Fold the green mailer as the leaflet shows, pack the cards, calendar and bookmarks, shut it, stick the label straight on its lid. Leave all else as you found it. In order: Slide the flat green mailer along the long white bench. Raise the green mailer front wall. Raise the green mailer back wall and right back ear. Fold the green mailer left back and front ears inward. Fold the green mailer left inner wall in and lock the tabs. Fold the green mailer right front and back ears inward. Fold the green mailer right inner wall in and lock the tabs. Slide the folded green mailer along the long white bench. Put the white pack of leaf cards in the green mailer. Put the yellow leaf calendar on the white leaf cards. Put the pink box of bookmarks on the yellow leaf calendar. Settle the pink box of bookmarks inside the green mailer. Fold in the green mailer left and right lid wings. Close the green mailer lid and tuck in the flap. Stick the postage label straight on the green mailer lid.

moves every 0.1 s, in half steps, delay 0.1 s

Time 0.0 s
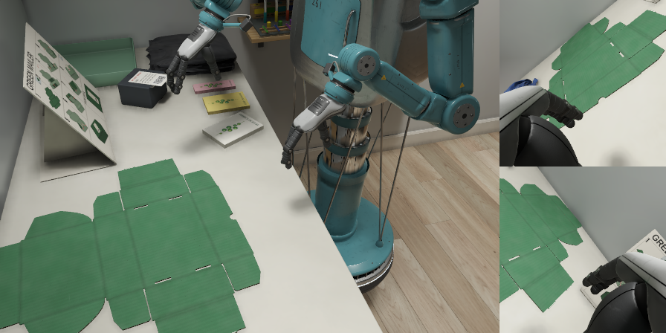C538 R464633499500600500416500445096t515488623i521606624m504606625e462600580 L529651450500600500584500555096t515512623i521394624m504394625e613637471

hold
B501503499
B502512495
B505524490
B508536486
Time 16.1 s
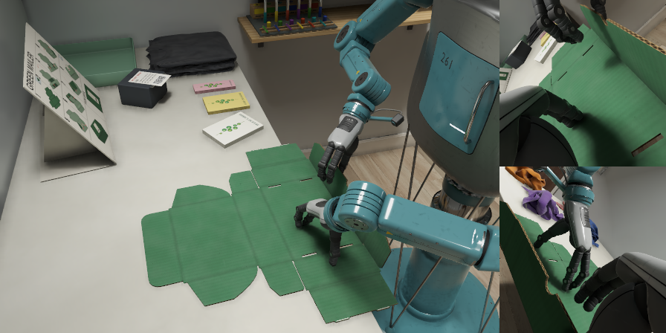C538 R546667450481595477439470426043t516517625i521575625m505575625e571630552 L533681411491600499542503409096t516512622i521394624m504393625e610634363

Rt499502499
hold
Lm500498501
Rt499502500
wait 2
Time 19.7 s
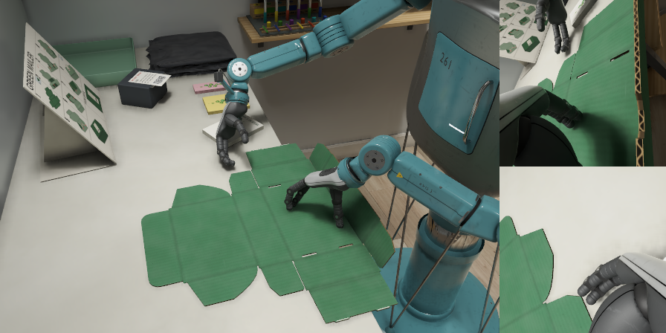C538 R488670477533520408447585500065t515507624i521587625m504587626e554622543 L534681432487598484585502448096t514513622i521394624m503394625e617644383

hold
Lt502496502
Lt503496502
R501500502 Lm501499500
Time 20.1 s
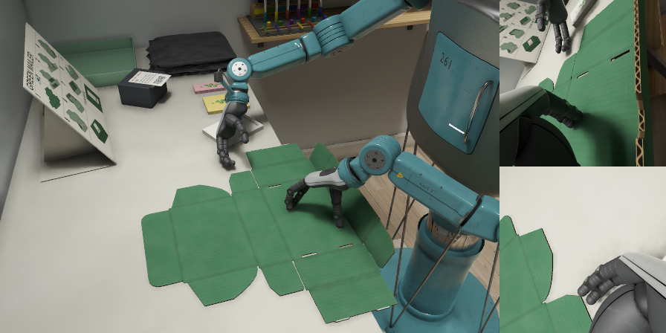C538 R488670477533521408447585500065t515507624i521587625m504587626e554622543 L534681432487598483585503448096t515513623i521394624m504394625e617644383

Lt502496501
hold
hold
L504514499497500510500t502495502
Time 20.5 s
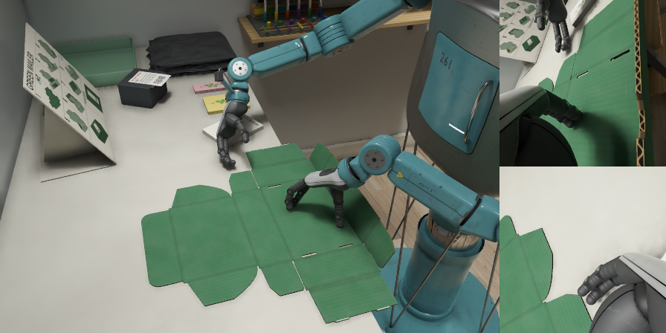C538 R488669478533521408447585500065t515507624i521587625m504587626e554622544 L534681432487598483585502448096t515514622i521394624m504394625e617644383

L507512499494500522500
L509512498492502526500t503493502
L508510497494502528500
L508510497494502528500
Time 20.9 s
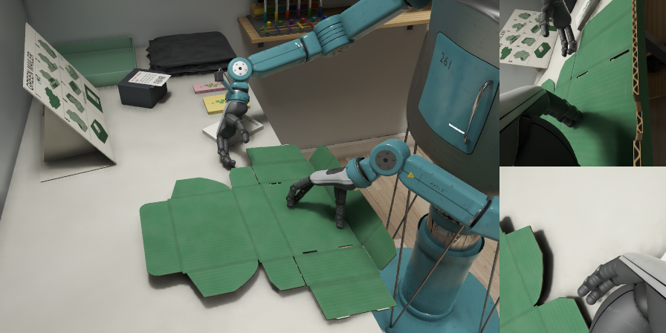C538 R488670478533521408447585500065t515507624i521587625m504587626e554622544 L535680432473594479584512448096t514514622i521394624m505393625e622645383

R499502496 L506512498492502526500t503493502i501500500m500501500
R500502477500498500500 L503512498495500516500
R503502452500494500500
R511502429 L498512497501502502500t504493502
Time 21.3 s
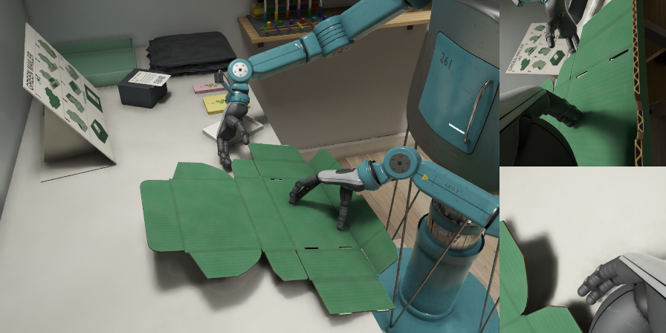C538 R489670474534521408447585500065t515507624i521587625m504587626e554622543 L535680432460588475582522447096t514513622i521393624m504392625e629646384

R518502415
R522502414 Lt504492503m500502501
R520502421498500504500 L498512497502500499500
R517504444491498515500 L496514498503500490500
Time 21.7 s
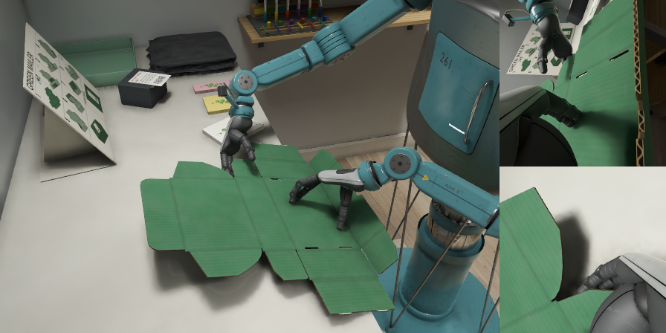C538 R493670457535521409447585499065t515507624i521587625m504587626e553625536 L535680432460588476582523447096t514513623i521394624m504393625e629646384

R513504467484496528500 L492518499507498479500t505492502i501501500m500502500
R513500485482496532500e530522512 L491522502508498474500t505491502m500502500
R517494492482496532500 L491524502508498471500t507490503
R526486498477492546500 L494526502508500471500t508487504m501500500
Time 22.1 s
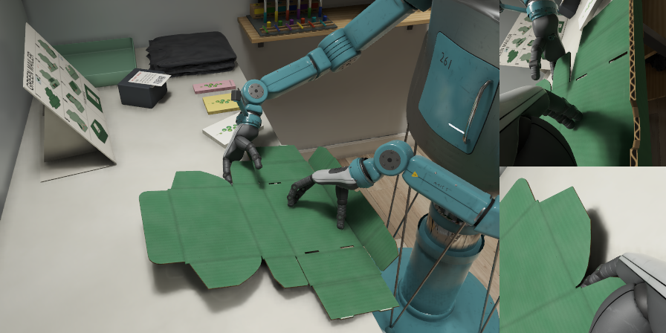C538 R495670453533518407432572490067t515507624i521590625m504587626e557629535 L534681433473594478585513449096t512516621i520395624m503395625e624646385

R535480503472490562500i500495500 L495530504508500471500t509487504i502500501
R545478509472488575500i501492501 L498530504506500475500t508487504i503501501m503499501
R551478511476486580500i501490501 L502532503503500480500t508488503i503500500m503498501
R557480514484486571500i501490501m500498499 Lt508489503i503500500m504497501
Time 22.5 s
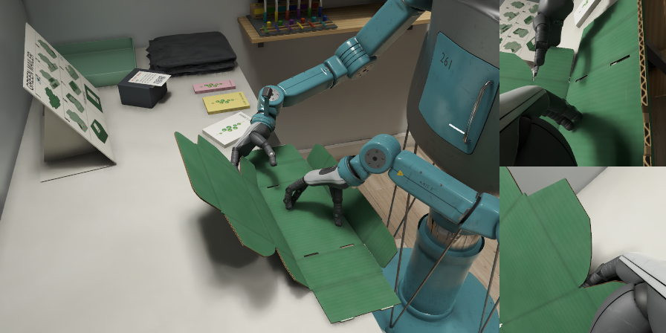C538 R503666454532517407409532475069t515507624i520591625m504589626e570636539 L533681433486598484587504450096t514514622i520395624m502397625e618645385

R561484516490492553500i501491500 L506530501500502490500t509490502i503499499m504496501
R559490515499502531500 Lt509491502m505495501
R554498511504510512500i501494500m500498500 L507530502t509492502
R542504508504510502500 Lt508493502i502497499m505494501
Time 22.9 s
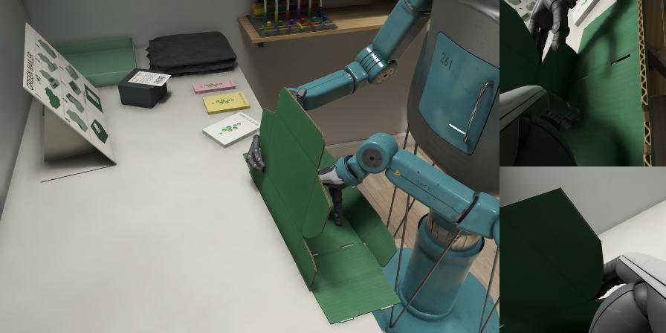C538 R515664457527523407404500472065t515506624i521585625m504589625e586641541 L533681433488598484587502450096t515513622i522396625m503396625e616644386

R528506506503508500500i500498500m500497500 Lt508495501
R507504502502502499500m500496500 Lt507496500m506493500
R484502499499496498500i500502500m500495500 Li501497499m506492500
R456500496494488495500i500504500 Lt508496500
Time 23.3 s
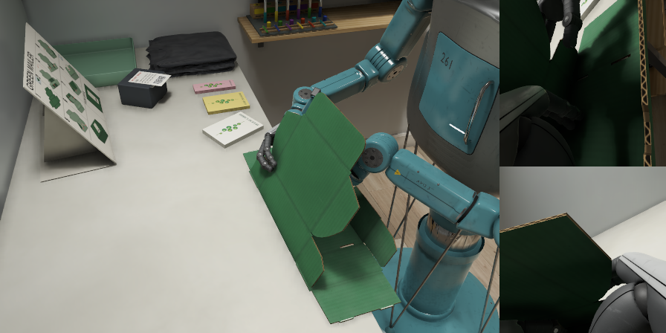C538 R519664458523525406403500476064t515507624i522582625m504589625e593642545 L533681433488598484587502450096t515512622i522395624m503396626e616644386

R438502492493484491500i500505500m500496500 Lt504496501i500497499m506493500
R439504499498490481500 Lt503496501m506493499
R452508510502500470500 Lt505496501m505493499
R453512521508508461500 Lt505496501i499501500m505493499
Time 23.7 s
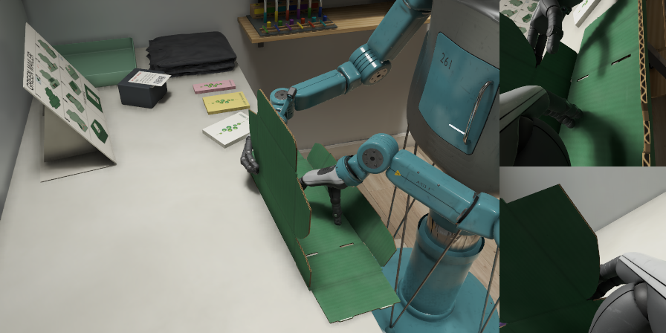C538 R508664457533520407405508468065t515507624i522587625m504586625e581641539 L533681434488598484587503450096t515512622i522392623m505394625e617644386

R448514528511510461500t500503500i499497500 Lt504496501
R448516553514506489500t500504500
R452518578517500519500t501512500i499492500m500496500 Lt503496501i499502501m504496501
R456518590521498537500t501519498i500488499m500494499 Lt505496501m503498501
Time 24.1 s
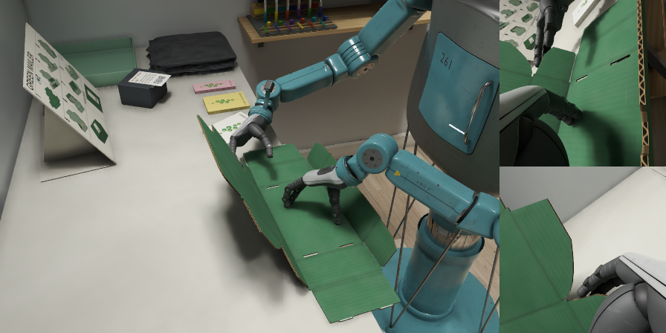C538 R498667466531522408407525474061t515509624i521585625m504585625e572636541 L533681434488598485587503450096t514512621i521392623m506390624e616644386

R455518583522496541500t501519498i500487499m500492499 Lt504495501i500503501
R431526551521498540500t500493500i500504500m500501500 Lt506496501i500503501m502501501
R406534509520498535500t499486501
R413536463518500527500 Lt505495502i501503501m501503502
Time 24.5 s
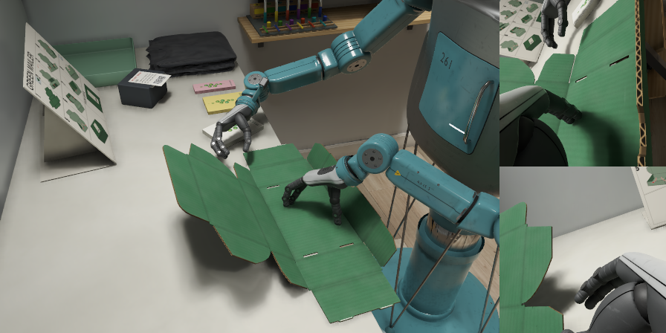C538 R486672480523543413403501475044t516520624i521578625m504580625e567633542 L533681434488598485586503450096t513513621i520393624m506388624e617644386

R440534433515500519500 Lm500505502
R481528423509500511500 Lt506495502i501503501
R509518430 Lt504495502i501503501m500506503
R515510458 Lt506494502i501504501m499507503
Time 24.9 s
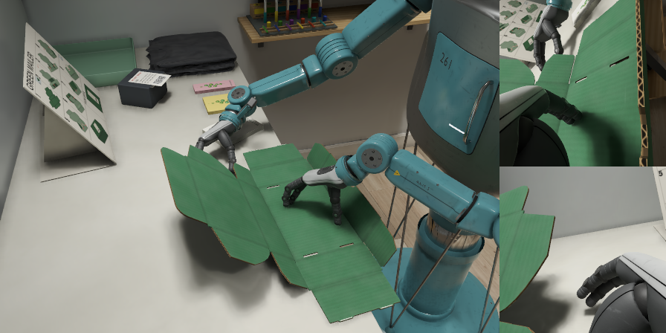C538 R476678467518552417404491473058t515510624i521583625m504583625e554628525 L533681434488598485586503450096t513514621i520394624m506389624e616644386

Lt504494502i501505501m499508503
Lt505494501i501505501m499509502
Lt507494501i501507502
Lm500510502
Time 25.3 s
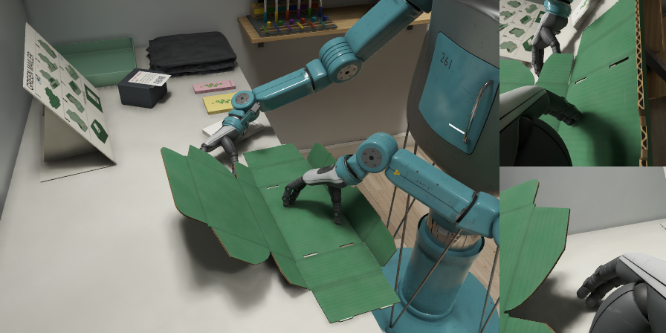C538 R478679463518553417404491474058t515510624i521583625m504583625e556630524 L533681435488598485586503449096t513514621i520395624m505389625e616644386

Lt507494502i502509503m500511502
Li502510503m500511502
Lt505495501i502511503m499511501
R499502498 Li501511502m499510501
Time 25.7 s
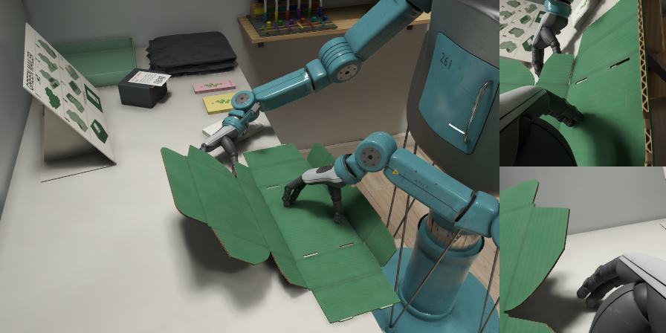C538 R478679463518553417404491474058t515510624i521583625m504583625e556630524 L533681435488598485586502449096t515514621i521397625m505393626e616644386

Li501511502m500509501
Li501512503
Li501515503
Lm501506501
Rt501500500 Li501513503
hold
Lm501504501
Lm501503500
Li502512502
Lm501502500
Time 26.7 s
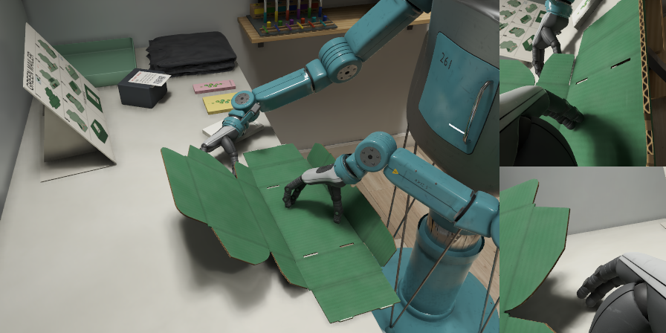C538 R478679463518553417404491474058t515510624i521583625m504583625e556630524 L533681435489598485586502450096t515512622i521398625m504397625e616644386

Lm501501501
Li501514503m501500501
hold
Lm500499500
Li501513503m500498500
Rt500499501 Li501512502
Lm500497500
hold
Li501514503m500496500
R501500502502502496500t500498499i500503500m500503500
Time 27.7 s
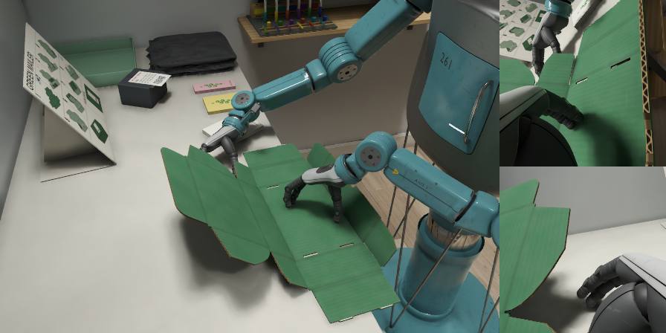C538 R478679463518553417404491474059t515509625i521583625m504583625e556630523 L533680435489598485586502450096t515512622i521398625m504396626e616644386

R514490512503506480500e518506547 Lm501496500
R529482515503506465500t500495499i500505500m500505500 Li501513503
R539478505501500456500 Li501512503m500500499
R539478488499494453500t501496500 Lm499501500
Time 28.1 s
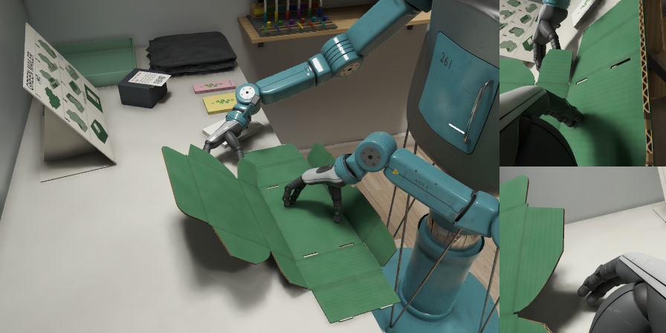C538 R483676465524551417403508476065t515507624i521587625m504587625e559631531 L533680435489598485586502450096t515512622i521398625m505392626e616644386

R535482470496492452500t501493500i500503500m500503500
R533490457494494454500t501494500 Li502512502
R528500448492496461500t502491500i500505500m500505500
R529506450494496469500t502494500i500502500m500503500
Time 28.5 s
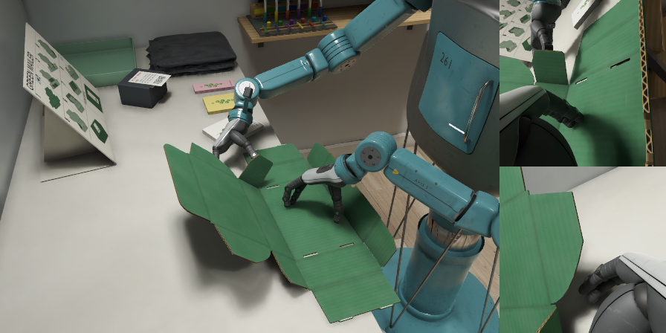C538 R491672459543538418412538472074t514502624i521591625m504590625e557629534 L533681435489598485586502450096t515512622i521398625m504393626e616644386

R549502472505498486500t502492499i500505500m500505500
R570496496515500503500i500503500 Li502513503
R566498507512498526500t501494499i500505500m500505500 Li502512503
R544502504501496544500m500503500 Li502513503
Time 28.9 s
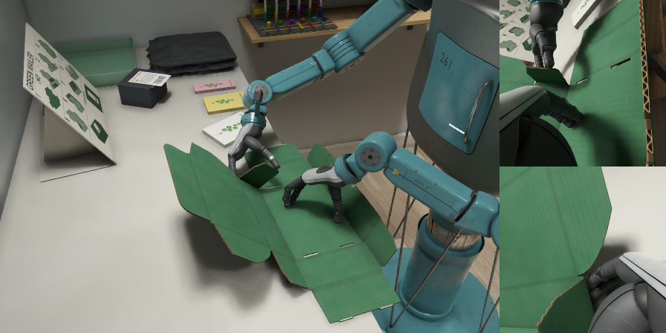C538 R503672455546539420415544473087t516493623i521596625m504595625e560630537 L533680435489598485586502450096t515512622i521398625m504393626e616644386

R530508502496496554500t499501501 Li502512503
R525510503494496555500t499504501
R524514499494496555500e554522514
R522518498493498553500i501497501
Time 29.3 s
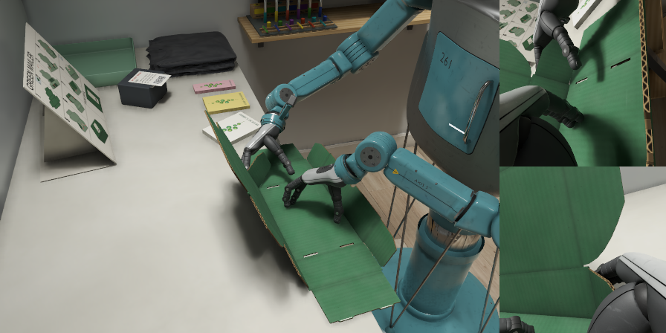C538 R509674456530552420405508470091t516493624i520600625m504598625e572635545 L533680435489598485586502450096t515512622i521398625m504393626e616644386

R516520498491500547500
R506522498489500541500
R498526497485498539500i501496501
R493526498481496537500
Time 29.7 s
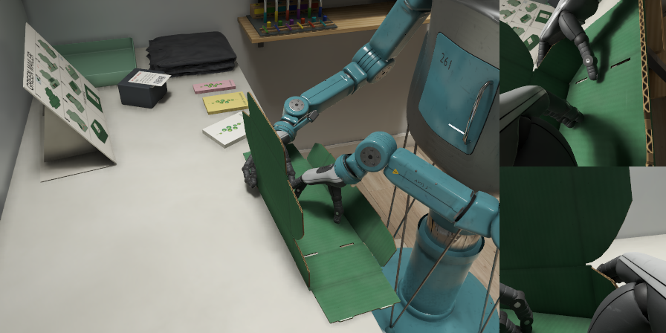C538 R511677456512553416408474471089t517495624i521600625m504598625e584641542 L533680435489598485586502450096t515512622i521398625m504393626e616644386

R495524496485498527500t494501500
Rt490502500i500497500 Li502511502
Rt486501500
Rt483500500
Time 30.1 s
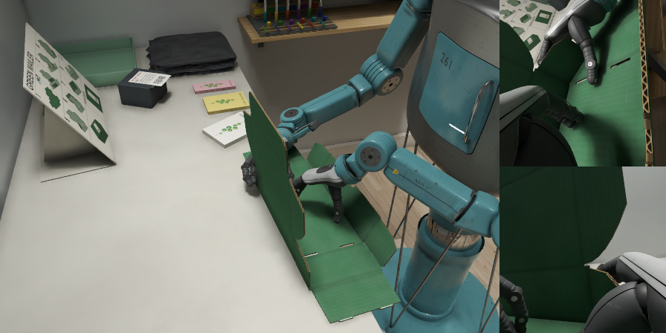C538 R509678456507546412413460472087t530496624i521597625m504598625e588645531 L533680435489598485586502450096t515512622i521398625m504393626e615644386

Rt481500501
Rt479500501i500499501 Li501512503
Rt477500500 Li501513503
Rt474500499i500500501
Rt474499498
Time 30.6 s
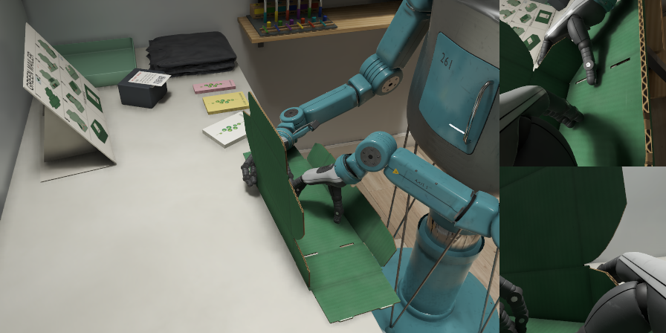C538 R509678456507546412412460472087t529496625i521598626m504598625e587645531 L533681435489598485586502450096t515511622i521398625m504393626e615644386

Rt483503500i500497500m500498500 L508530491t502490504i501512503m501503500
Rt486507501i500493500m500497500 L512508476498498494500t501483503i501511501m501508499
Rt487509502i500493501m500496500 L515482458502496493500t501480503i500513501m500512500
Rt486507501m500497500 L515470441514488495500t499487500i500511500m500512500
Rt485503500i500497500 L511470439525478496500t499492499i500507499m500513500
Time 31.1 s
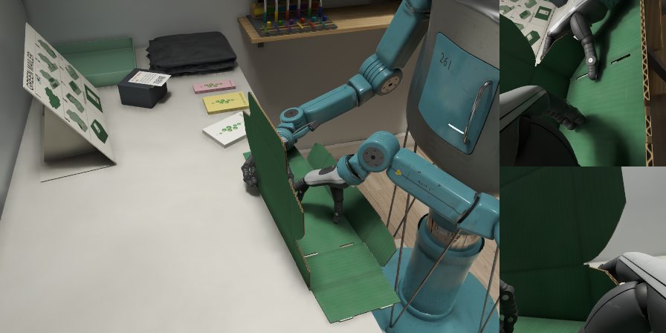C538 R509679456507546412412461472082t530498625i521595626m504595625e588645532 L535679431492599485587500451079t516498625i521407626m504400625e617644383

Rt485500500i501498500 L509482440532472496500t499499499i500507499m500512500
Rt485498500i501499500 L508490441534470494500t500497500i500503500m500505500
Rt485497500i501500500m500501500 L508494441534470494500i500503500m500505500
L509494443535470496500t501489500i500506500
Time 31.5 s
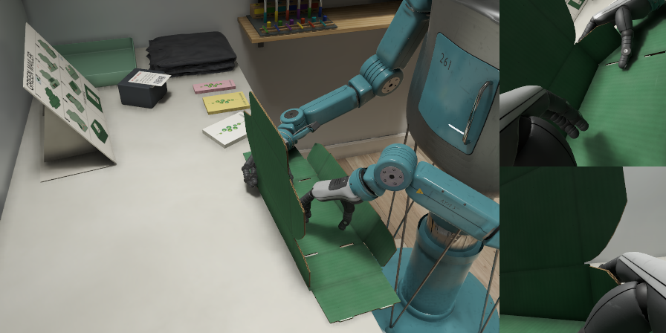C538 R509679456507546412413460472078t530501625i521594626m504594625e588645531 L538674419496600505595506469061t515491624i521415625m504414625e625644376

Rt485497500 L510494444535470496500t500499500i500501500m500502500
Ri501500500 L510496444534470494500t500494500i500504500m500503500
Rt485496500 L510498444535470493500t500504500i500498500m500501500
L510498444535470496500
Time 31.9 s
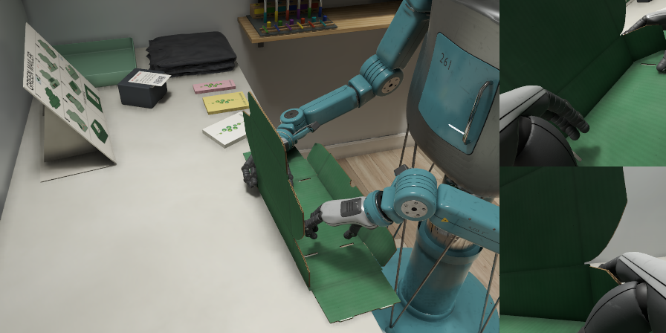C538 R509679455507546412413460473079t530500625i521595625m504594625e588645531 L540673408495595530599508492053t515486624i521418626m504417625e635643372

L510496444535470496500t500504500m500499500
L510496444534472494500
L510498447534472494500
L510498447534470494500
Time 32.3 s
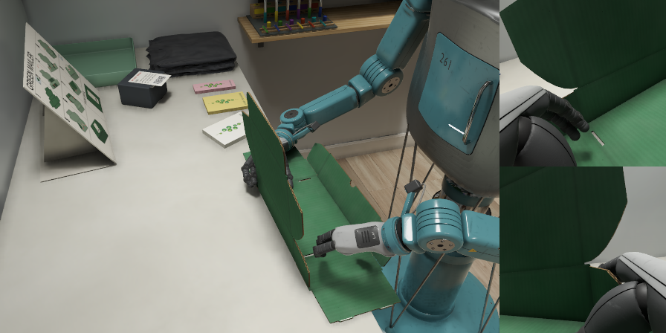C538 R509679455507546412413460473080t530500625i521595625m504594625e588645531 L542671397489585551599503515056t515489624i521417626m504417625e643641369

L511498446534470494500
L508498445534470494500
L489502443532472496500
Rm500501500 L463506443528478496500
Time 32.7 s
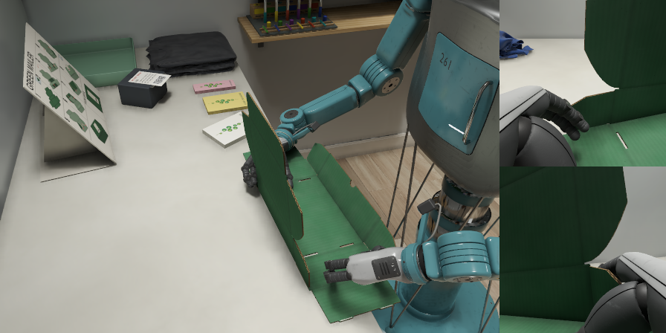C538 R509679455507546412413460473080t530500625i521595625m504594625e588645531 L544670387479571568593493536057t515489624i521417626m504417625e649640369

L434508467516486498500
L418510505
L436508547
L471504570
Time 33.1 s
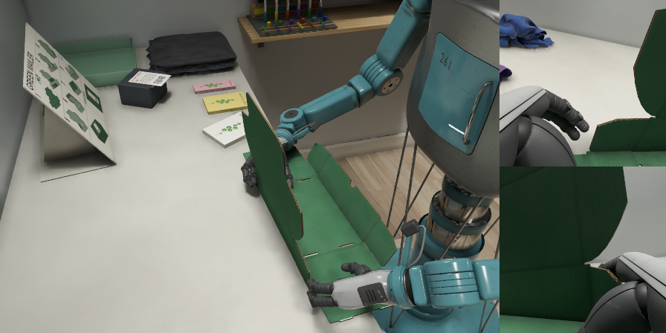C538 R509679455507546412413460473080t530500625i521595625m504595625e588645531 L532671380472561574588486544057t515489624i521417626m504417625e638642369

L516502563
L549502543
L555502536
L545500539i500501500
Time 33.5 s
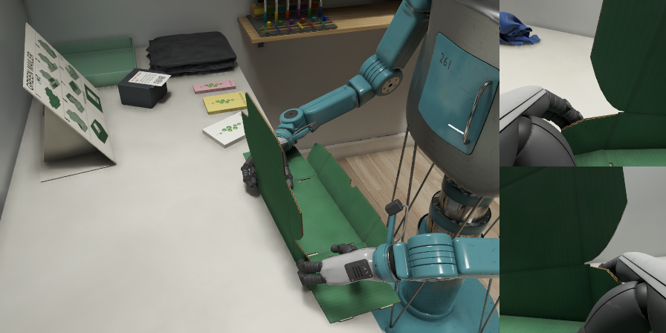C538 R509679455507546412413460472080t530500625i521596625m504595625e588645531 L533671392472562573588487545057t515489624i521416626m504416625e640644376

L530502548
L519502554i500503500
L506502554
R502512499 L494502545i500504500
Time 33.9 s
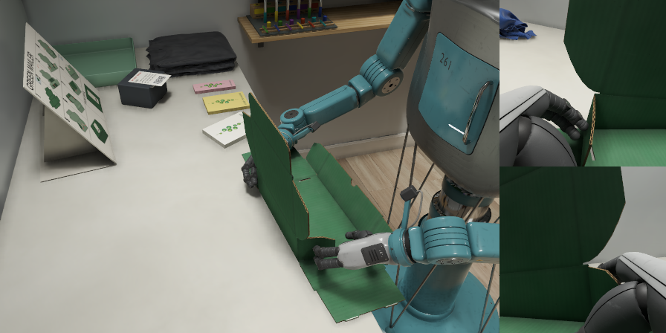C538 R509679455507546412413460472080t530500625i521595625m504595625e588645531 L540671402472562573588487545058t515489624i521415625m504417625e648645382

L490500503
L490500452t500503500i500499500m500498500
L504500411498498504500t500508500i500491500m500492500
L520498391493496508500t500513500i500485500m500488500
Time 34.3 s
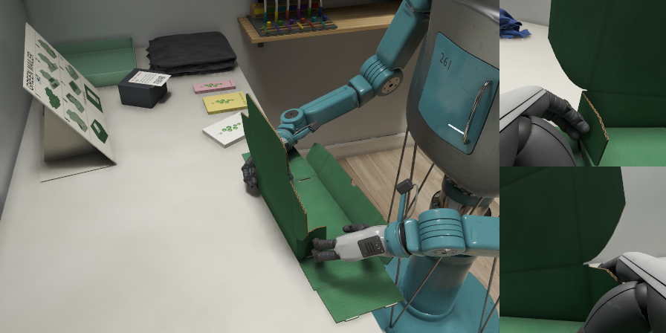C538 R509679455506546412413460473081t530500625i521596625m504595625e588645531 L539671403472562573588486545057t515489624i521419625m504416625e647645382

L546496393490494510500
L570498411490490513500
L597504453491486512500m500498500e610462511
L610510496495484506500e618462548
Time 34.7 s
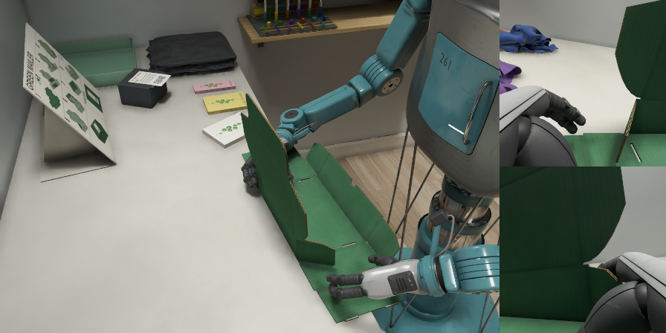C538 R509679455507546412413460472081t530500625i521596625m504595625e588645531 L548671381464564568587496549082t515502625i521404626m504405625e658638371

L581516539497486502500
L533522566498490501500
L491522573
L472518562
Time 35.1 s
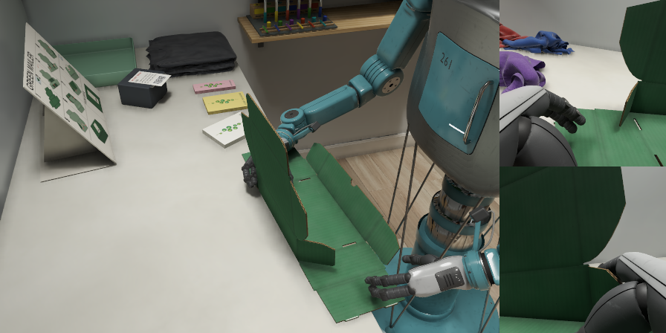C538 R509679455506546412413460473081t530500625i521596625m504595625e588645531 L564674387456564562582500558083t515503624i521404625m504404625e675634385

L477510536
L490504513
hold
hold
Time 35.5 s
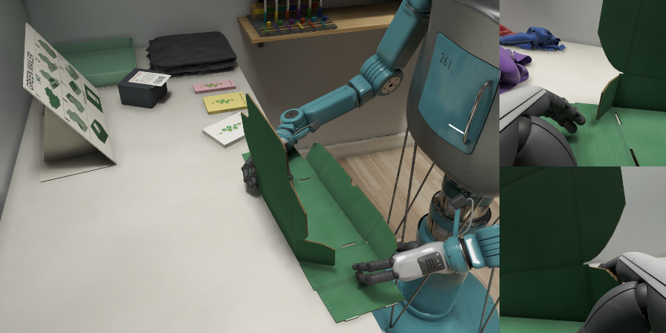C538 R509679455507546412413460473081t530500625i521596625m504595625e588645531 L560676395455564562581500558083t515503624i521404625m504404625e672638393

hold
hold
hold
L497502500
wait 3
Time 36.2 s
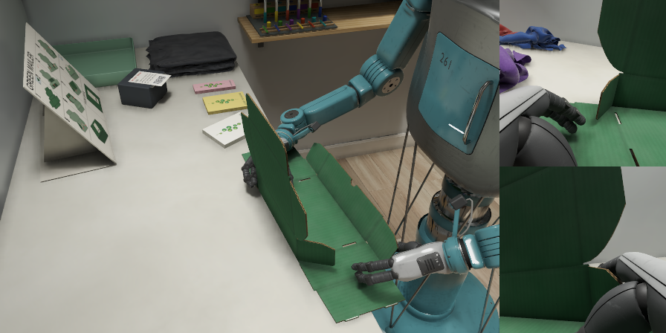C538 R509679455507546412413460473081t530500625i521596625m504595625e588645531 L560676395456564562581500558083t515503624i521404625m504404625e672638392

L476486498500496500500e482510496
L452474497500494500500e463518488
L441472502e452522487
L441480515500502500500t501503500i500497500m500496500e447520483
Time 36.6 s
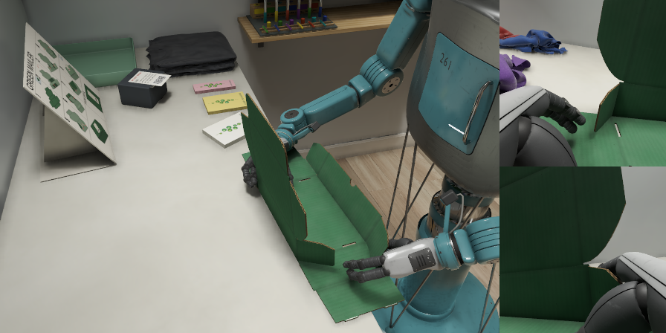C538 R509679455506546412413460473081t530500625i521596625m504595625e588645531 L554673395454564561580500560084t514503624i521404625m504404625e668640391

L440498537498520497500t502508499i500493500m500491500
L442516555495540496500t503511498m500490500
L453518564495542496500t503510498i500494499
L465508570499534498500t503506498i500497499
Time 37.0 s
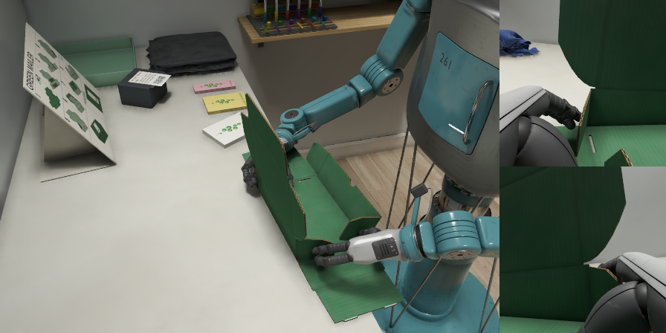C538 R509679455506546412413460473081t530500625i521596625m504595625e588645531 L542673403467567567590500544096t514513623i521397625m504395626e654643383

L474502574500520500500i501497499
L477500568
L481500557t501499500
L485500542500500500500t501498500
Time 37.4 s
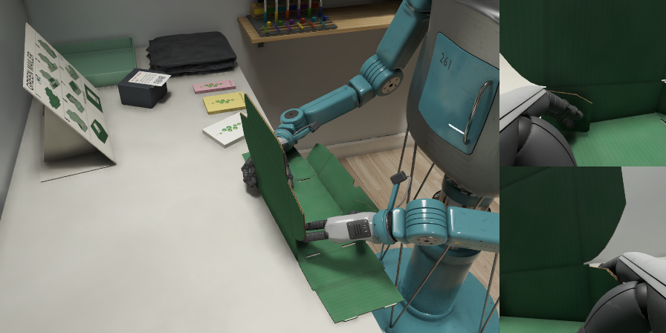C538 R509679455506546412413460473081t530500625i521596625m504595625e588645531 L537673418476567570595500533096t516516621i521394624m504394625e644645383

Lt502498501
L500502497t500497501i500501500
L510502467t500497501
L519500443t500497500
